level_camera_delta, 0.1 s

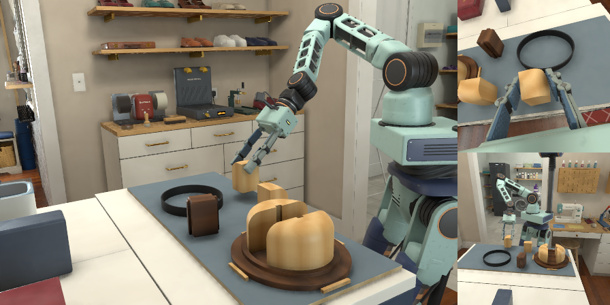R 32 272 1015, -62 67 -40, -54 -1 84, 51. Camera 1259, -1 23 97, 100 4 0

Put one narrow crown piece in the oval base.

R502458478501491500490
